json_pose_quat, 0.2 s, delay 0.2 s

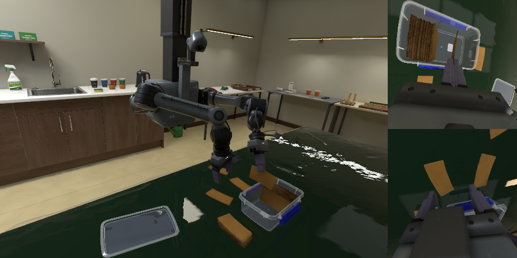R 575 -112 106, 2 22 -97, -12 97 22, 76. L 693 -12 166, 50 -28 -82, -4 -95 30, 1. Base. Camera 1078 -737 606, -71 61 -34, 63 77 6
{"right": {"position": [0.575, -0.112, 0.106], "rotation": [0.017, -0.058, 0.992, 0.112], "gripper": 0.076}, "left": {"position": [0.693, -0.012, 0.166], "rotation": [0.153, 0.953, 0.023, 0.260], "gripper": 0.001}, "base": [0.000, 0.000, 0.000]}

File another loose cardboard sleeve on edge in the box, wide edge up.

{"right": {"position": [0.557, -0.135, 0.072], "rotation": [0.000, -0.104, 0.995, 0.007]}, "left": {"position": [0.743, -0.019, 0.161], "rotation": [0.043, 0.964, 0.011, 0.262], "gripper": 0.000}, "base": [0.000, 0.000, 0.001]}
